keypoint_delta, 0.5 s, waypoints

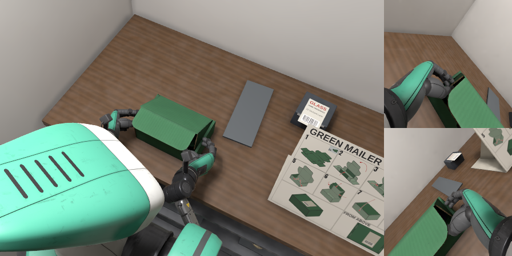R 63 1008 557, -23 40 89, 97 20 17, 53, tips 15 8 123, 24 76 125, 7 76 126, -10 40 65, -21 39 59. L -120 1015 654, 83 38 41, 51 -19 -84, 4, tips 17 -35 125, 25 -55 127, 7 -54 126, -10 -43 56, -22 -42 51. Base. Camera 1124, 4 85 52, 100 -5 0

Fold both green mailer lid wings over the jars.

R546483484453502457423498489t500509501i500500500m500500500r500500500l501500499 L502502501497501501502499493t503484495i497511496m500505498r500500500l500500500 B500500500
